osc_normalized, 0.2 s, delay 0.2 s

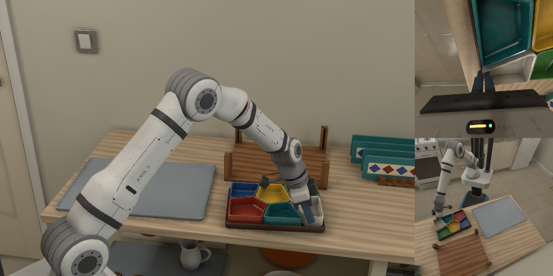R 699 -131 48, 23 -27 -93, 75 66 0, 4. Camera -283 -778 888, 60 66 -46, 73 -68 -1

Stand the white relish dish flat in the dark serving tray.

[0.001, -0.002, -0.009, 0.000, 0.000, 0.000, 1.00]
